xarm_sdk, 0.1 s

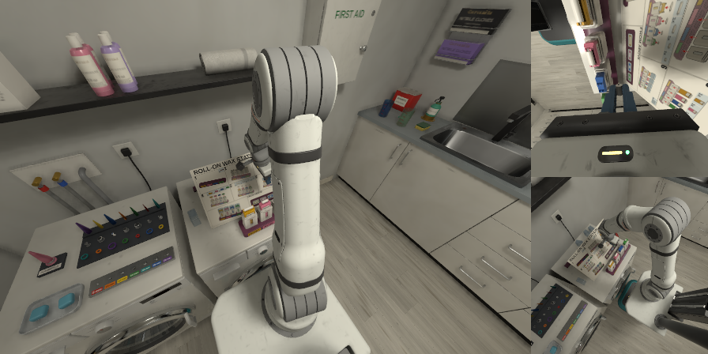R 469 -142 224, 1 -20 -98, 100 2 0, 11. Base. Camera -5 113 787, 62 -32 -71, -46 -89 0
arm.set_servo_cartesian([468.9, -141.6, 224.4, 179.7, 11.4, 91.0])
arm.set_gripper_position(83)
base.move(0.0, 0.0, 0.0)

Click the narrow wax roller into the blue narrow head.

arm.set_servo_cartesian([433.3, -168.9, 201.2, 180.0, 13.0, 91.6])
arm.set_gripper_position(0)
